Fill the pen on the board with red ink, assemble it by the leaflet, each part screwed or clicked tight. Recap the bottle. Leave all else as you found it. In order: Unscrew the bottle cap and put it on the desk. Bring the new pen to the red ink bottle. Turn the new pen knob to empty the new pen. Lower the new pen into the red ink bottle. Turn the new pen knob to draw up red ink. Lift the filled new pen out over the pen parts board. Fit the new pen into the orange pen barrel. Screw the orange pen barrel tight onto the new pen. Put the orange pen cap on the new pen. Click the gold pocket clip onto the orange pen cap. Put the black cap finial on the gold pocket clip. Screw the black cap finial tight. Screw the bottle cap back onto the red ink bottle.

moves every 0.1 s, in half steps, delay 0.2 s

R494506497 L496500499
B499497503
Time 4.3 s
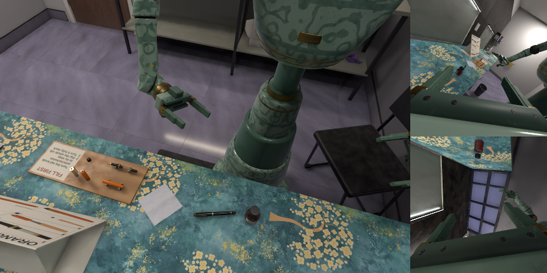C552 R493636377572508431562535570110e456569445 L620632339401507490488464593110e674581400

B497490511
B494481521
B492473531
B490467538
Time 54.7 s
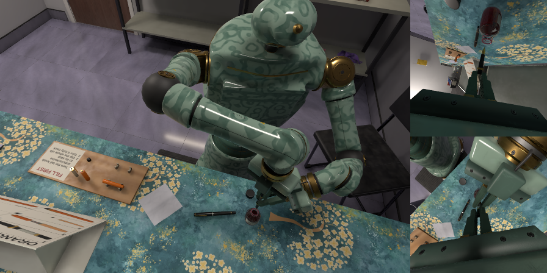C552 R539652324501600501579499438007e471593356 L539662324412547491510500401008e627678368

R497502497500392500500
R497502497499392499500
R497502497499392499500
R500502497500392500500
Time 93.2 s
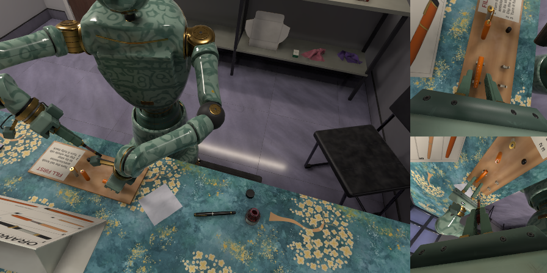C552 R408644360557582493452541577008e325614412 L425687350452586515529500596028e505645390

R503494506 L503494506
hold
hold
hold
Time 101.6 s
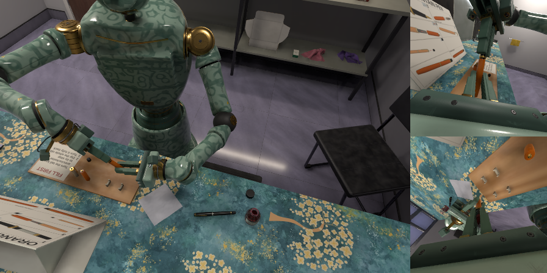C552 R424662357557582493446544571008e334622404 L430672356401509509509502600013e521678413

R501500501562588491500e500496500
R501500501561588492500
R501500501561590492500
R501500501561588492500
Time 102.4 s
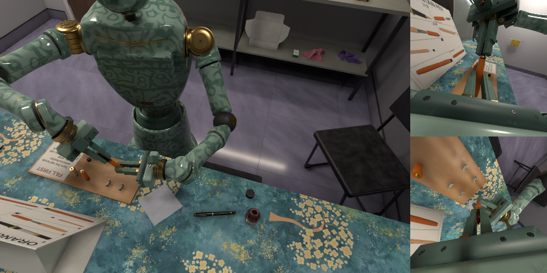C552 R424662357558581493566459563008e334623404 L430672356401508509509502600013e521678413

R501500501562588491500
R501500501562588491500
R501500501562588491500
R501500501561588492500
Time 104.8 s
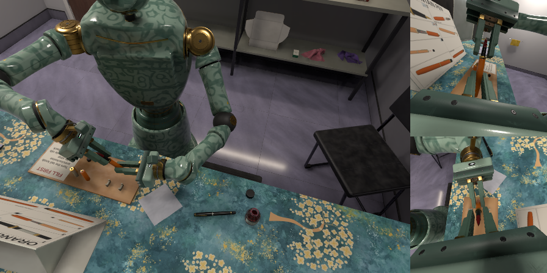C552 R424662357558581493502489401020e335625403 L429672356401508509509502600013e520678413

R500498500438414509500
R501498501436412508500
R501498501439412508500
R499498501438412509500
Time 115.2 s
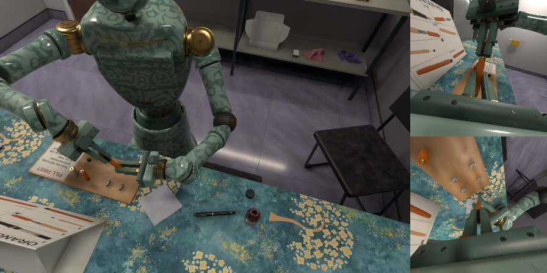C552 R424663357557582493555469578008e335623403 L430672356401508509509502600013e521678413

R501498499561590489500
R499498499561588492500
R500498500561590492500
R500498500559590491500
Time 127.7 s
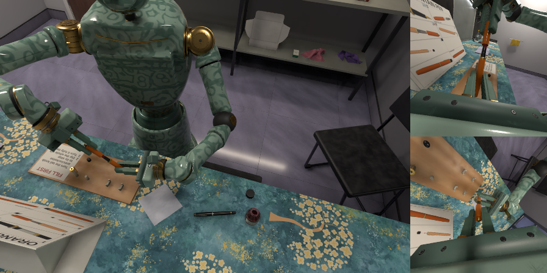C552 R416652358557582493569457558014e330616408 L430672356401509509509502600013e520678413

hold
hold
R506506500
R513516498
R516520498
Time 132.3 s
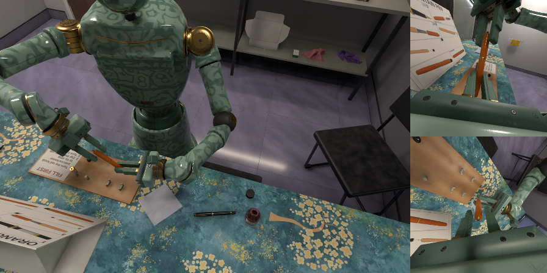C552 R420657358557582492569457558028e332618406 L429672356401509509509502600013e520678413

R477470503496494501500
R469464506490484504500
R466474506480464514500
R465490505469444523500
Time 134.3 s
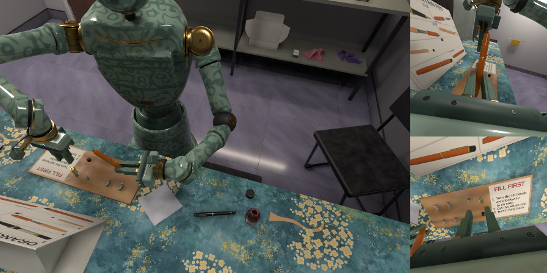C552 R387671361501600501404501528028e333605407 L429672356401509509509502600013e520678413

R500514500
R501504501
hold
hold
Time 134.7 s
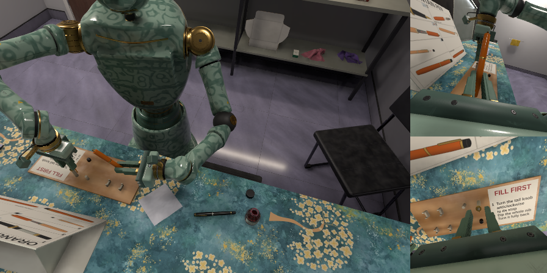C552 R386680361501600501404501528028e332610407 L429672356401509509509502600013e520678413

R500502503499500501500
R500508503
R500516503
R501520501
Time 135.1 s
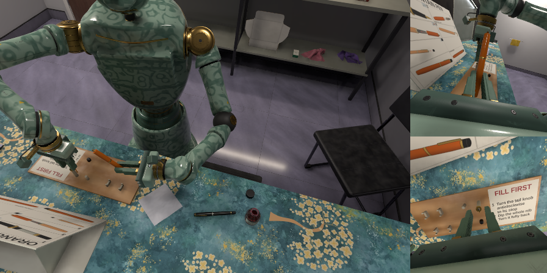C552 R386681361501600500404500528028e332610407 L429672356401509509509502600013e520678413

R501518501
R500512503
R500506503
hold
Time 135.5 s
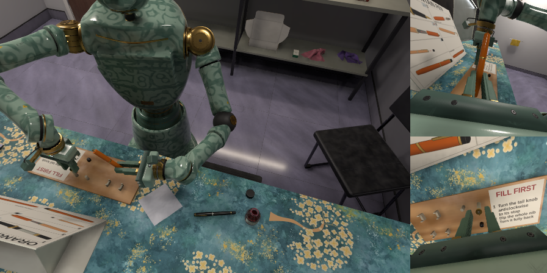C552 R386685361500600500404500528028e332612406 L429672356401509509509502600013e520678413

R500498500
R500498500500500500472
hold
hold
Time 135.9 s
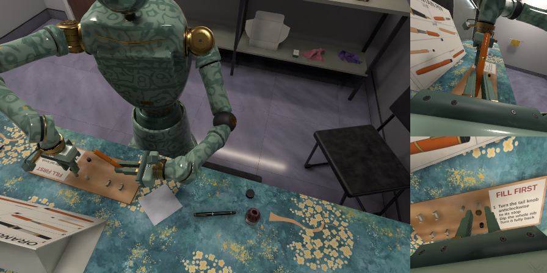C552 R386685361500600500404500528025e332613406 L429672356401509509509502600013e520678413

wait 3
R501488501
R501474501
R499458501
R501446501499502499500
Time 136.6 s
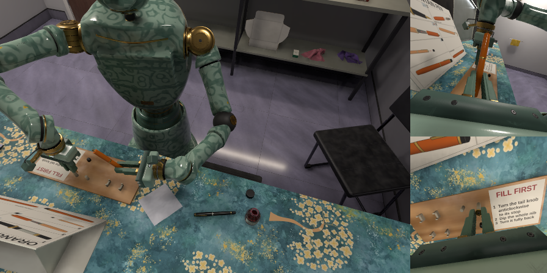C552 R386685361500600500404500528013e332612406 L429672356401509509509502600013e520678413

R507436501500512494500
R516432501500528489500
R533426498503554477500e493484510
R545424497505576466500e489490511
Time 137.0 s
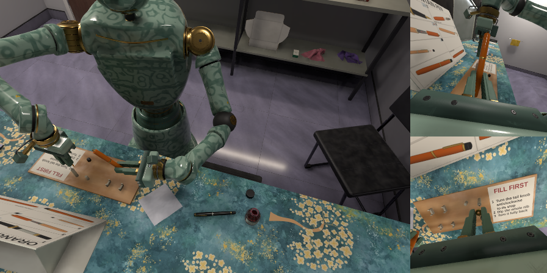C552 R387673361502600500405502532013e332607408 L429672356401508509509502600013e520678413

R551422497512588459500e483504511
R554420497519592455500e482512510
R557420497526590453500
R557426497531584454500
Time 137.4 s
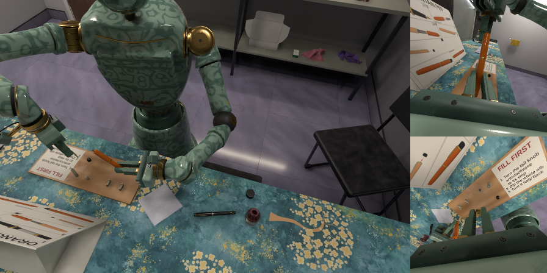C552 R396657360524597498437518575013e329605411 L430672356401508509509502600013e520678413

R558454495529568461500
R555488495522546471500
R547520495513526484500
R531538497
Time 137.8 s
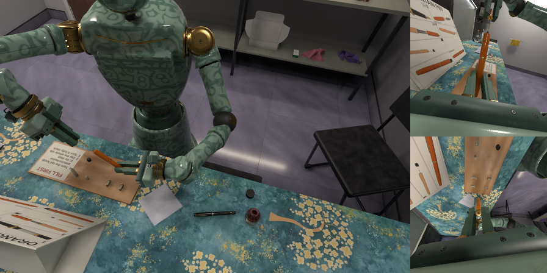C552 R408642359552585494498508600013e328608411 L429672356401509509509502600013e520678413

R514530500
R501516501500500500500
R496506501
R499502501
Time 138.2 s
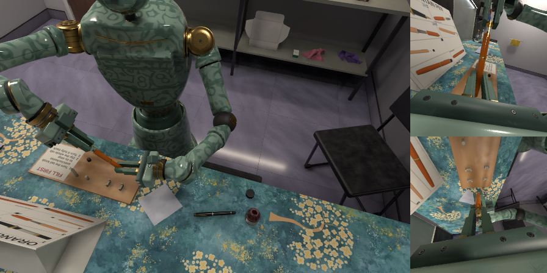C552 R415648358557582492510502599013e329613408 L430672356401509509509502600013e520678413

hold
hold
R499502501
R500504500
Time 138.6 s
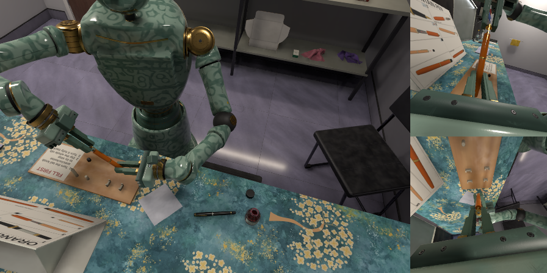C552 R415649358557582493510502599013e329613408 L429672356401509509509502600013e520678413

R503506500
R504508501
R504508501
R503504500
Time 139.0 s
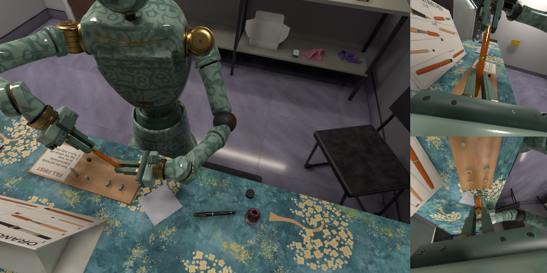C552 R415650358557582493510502599013e329614408 L429672356401509509509502600013e520678413

hold
R501500501
hold
hold
R503500503501500499500
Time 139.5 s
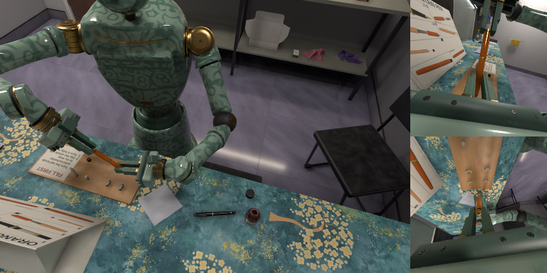C552 R416651358557582493510502599013e330614408 L429672356401509509509502600013e520678413

R504504501
R506506500
R507508501 L499496501
R506508503 L497492503
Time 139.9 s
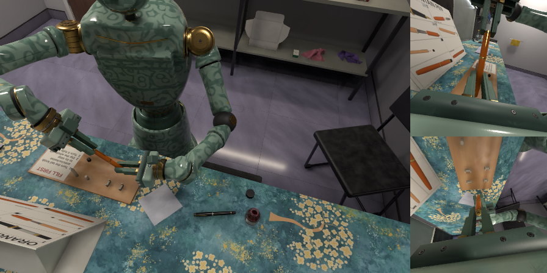C552 R416652358557582493510501599013e330615407 L430672356401509509509502600013e520678413

R506508503 L494490503
L492490503
L492488503
hold
hold
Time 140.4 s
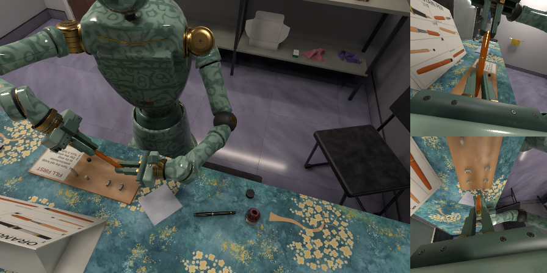C552 R417652358557582493511501599013e330615407 L430672356401509509509502600013e521678413

hold
R506504503 L494494503
R503500503 L497498503
R500496503
R497494503 L499498501
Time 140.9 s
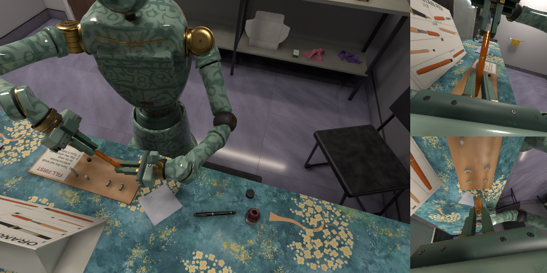C552 R417652358557582493511501599013e330615407 L430672356401509509509502600013e521678413

R497494503
hold
R499496501
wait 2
R499496501499500499513
hold
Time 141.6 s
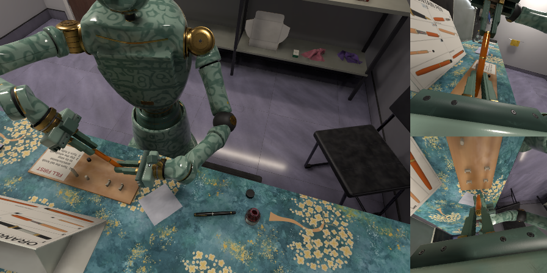C552 R416652358557582493510501599013e330615408 L429671356401508509509502600013e520678413

hold
hold
R497496503500498500500
R490488504499496501500
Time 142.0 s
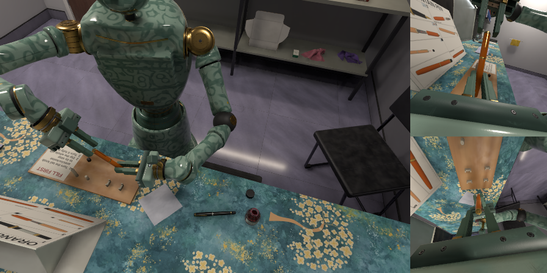C552 R416651358557582492510502599026e329615408 L429672356401509509509502600013e520678413

R477486512492482511500
R465492522480462526500
R458504532474440538500
R454516539472422548500
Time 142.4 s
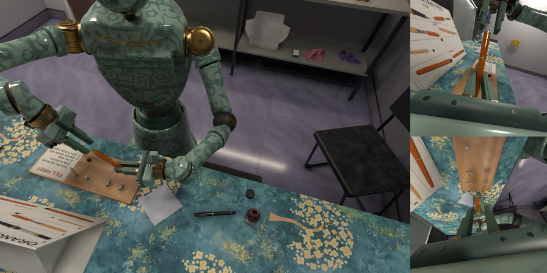C552 R413649360553585494500507600026e329613409 L429672356401509509509502600013e520678413

R454524542478412551500e521448501
R452526543484408551500e523446503
R455538540489420545500
R461556534496440533500
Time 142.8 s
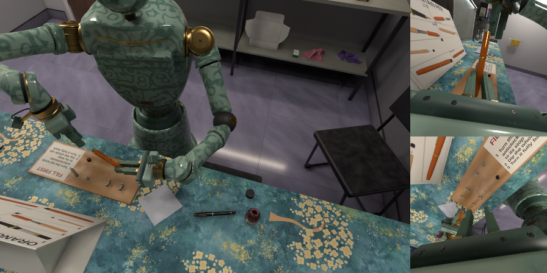C552 R403653368523597499439515578026e331604410 L429672356401508509509502600013e520678413

R471578527500464520500
R478598523502484510500
R483602517500496503500
R487596516
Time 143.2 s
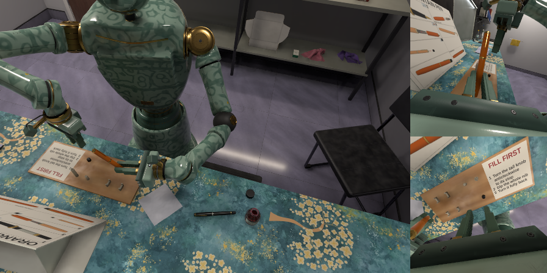C552 R395668375502600501412501548026e332601410 L429672356401509509509502600013e520678413

R492574511
R496546507
R500524503
hold
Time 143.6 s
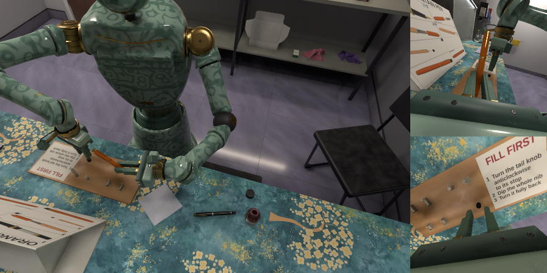C552 R392687377501600501412501548026e330612408 L429672356401509509509502600013e521678413

R500500500
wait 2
R500500500
R500504500
R500512500499500501500
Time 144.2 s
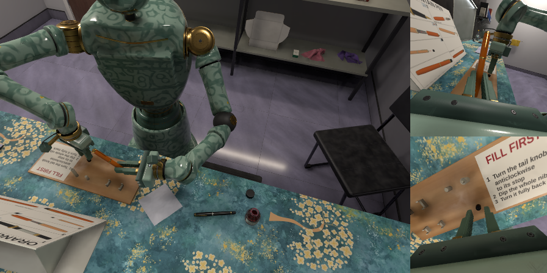C552 R392689378501600501412501548026e330613408 L429672356401509509509502600013e520678413

R500518500
R501522501
R501520501
R500514500
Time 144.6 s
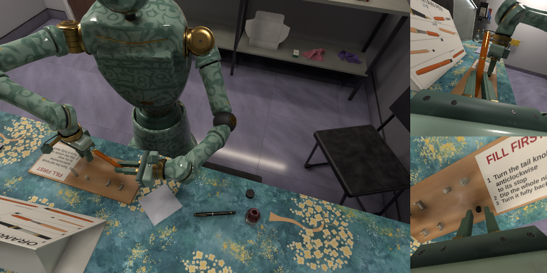C552 R392692377500600500412500548026e330615407 L429672356401509509509502600013e520678413

R499508501
R500504503
hold
hold
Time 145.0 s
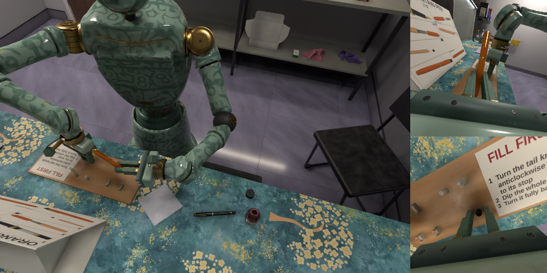C552 R392695377500600500412500548026e331617407 L429672356401509509509502600013e520678413

R500498500500500500483
hold
hold
hold
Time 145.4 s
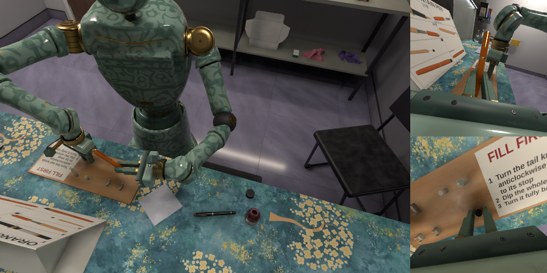C552 R392696377500600500412500548013e331617407 L429672356401509509509502600013e520678413

hold
R500500503500500500495
R500500503500500500504
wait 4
R500488500
R500476500
R504458496500496497500
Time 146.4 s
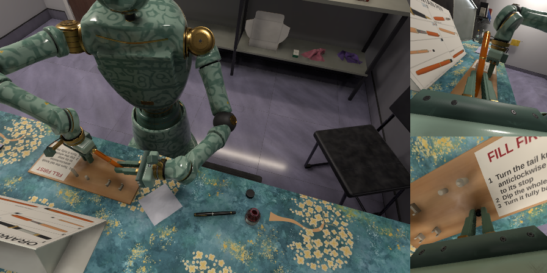C552 R392696377500600500412500548013e331617407 L429672356401509509509502600013e520678413

R510438490497488492500
R521424481496476482500
R531412471493466473500
R536406466488460466500
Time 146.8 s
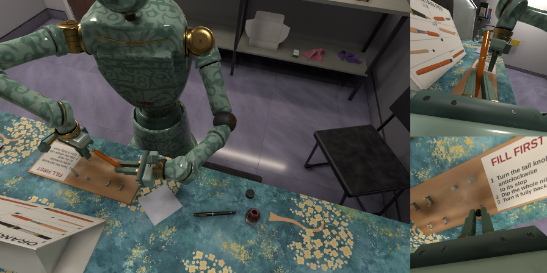C552 R394685376505600499409505542013e329613408 L429672356401508509509502600013e520678413

R541404461484454465500
R542402460480454463500
R543404461478456465500
R539414463476460468500
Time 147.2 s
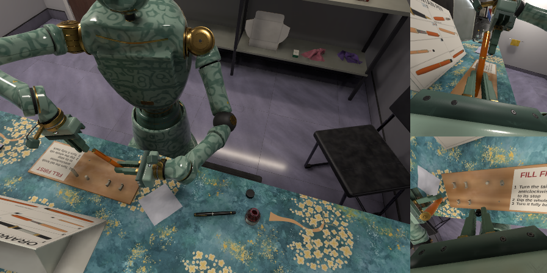C552 R402664367531595495406532510013e326609411 L429672356401509509509502600013e520678413

R538428467476466471500
R534460477484476479500
R527494487491486489500
R517512494
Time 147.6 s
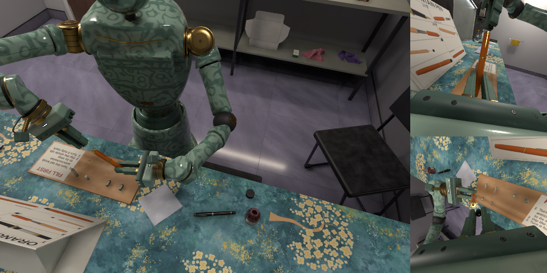C552 R411646360554584492417551477013e327610411 L429672356401509509509502600013e520678413

R510514498499500499500
R506508500499500499500
hold
R499500501
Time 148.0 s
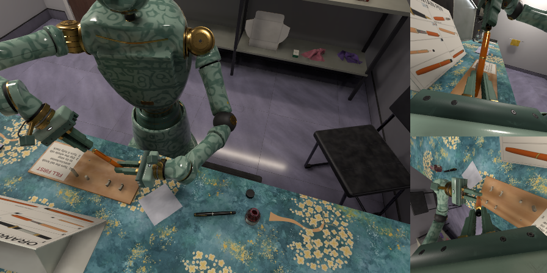C552 R414648358557582492420553473013e328612409 L429672356401509509509502600013e520678413

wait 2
R501500501
R504502501
R506506500
R506506500499500499500
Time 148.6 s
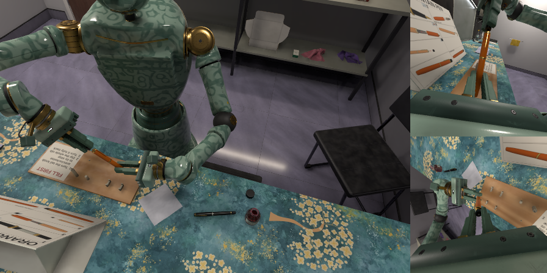C552 R414649358558581492420554472013e328612409 L429672356401509509509502600013e520678413

R504504501
R504502501
R501502501
hold
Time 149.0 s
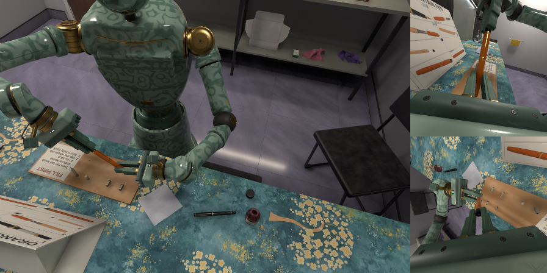C552 R415650358558581492421554472013e329613409 L429672356401509509509502600013e521678413

hold
R501500501
R501500501503506500500e501490501
R501500501525538497500
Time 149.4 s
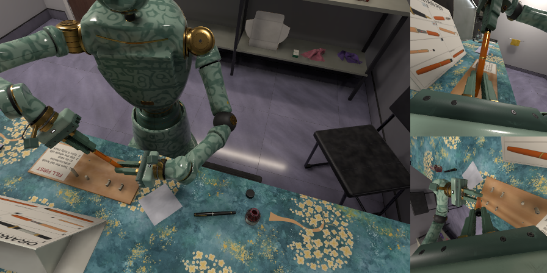C552 R415650358558581491421554472013e329614409 L430672356401509509509502600013e521678413

R501500501549572492500
R500500500561588492500
R500500500561588492500
R501500501561588492500
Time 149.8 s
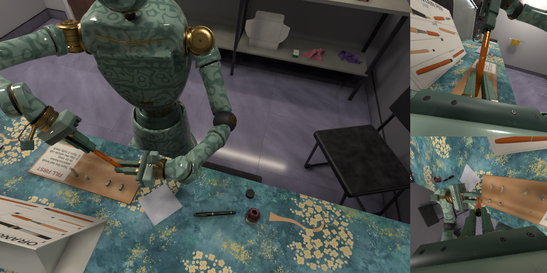C552 R415650358558581491419558506013e329612409 L430672356401509509509502600013e520678413

R500502503562590491500
R500502503562590491500
R501502501561588492500e503490500
R503500503561588492500
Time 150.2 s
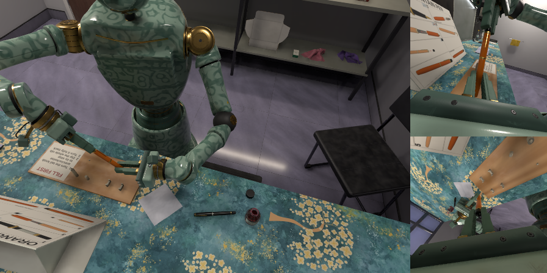C552 R415650358556582492452541577013e329611409 L430672356401508509509502600013e520678413

R503500503561590492500
R501500504561588492500
R501500501562590491500
R501502501562588491500
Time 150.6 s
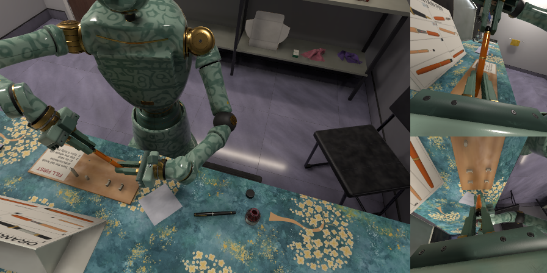C552 R415650358556583492516498599013e330610409 L430672356401509509509502600013e521678413

R503502503561588492500
R503500503562588494500e506486500
R503500503562588491500
R501500501562588491500
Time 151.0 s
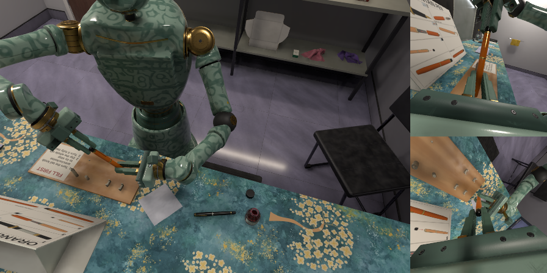C552 R415651358556582494570456556013e330609409 L430672356401509509509502600013e521678413

R501502501561588492500
R503500500561588492500
R504500501561588492500
R503500500562588491500
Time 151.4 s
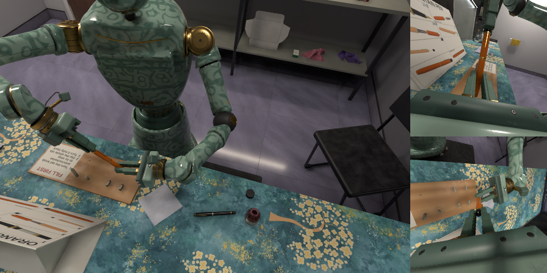C552 R415650358558582494579443476013e330607409 L430672356401509509509502600013e521678413

R501500501561588492500e499490504
R501500501561588492500
R503500500562588491500
R501500499562588491500e503486503
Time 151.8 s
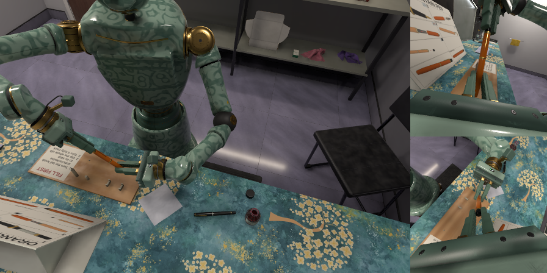C552 R416650358559581494536467413013e330606410 L430672356401509509509502600013e521678413

R500500500561588492500
R501500501561588492500
R501500501556582491500
R499498501535552495500
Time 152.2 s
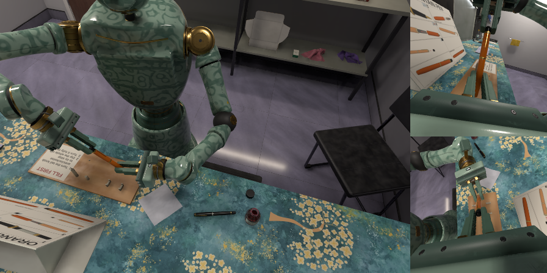C552 R416650358559581492470513405013e330603411 L430672356401509509509502600013e520678413

R496494501
R497494500501502499500
hold
R499496501
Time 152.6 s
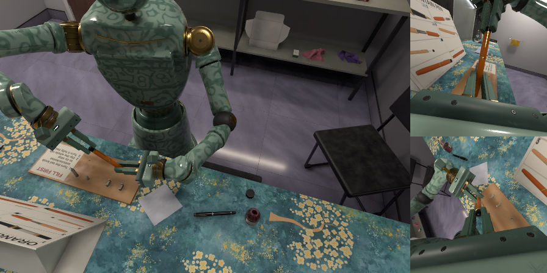C552 R415650358558581491438537431013e330601411 L429672356401508509509502600013e520678413

hold
hold
hold
R499496501497496500510
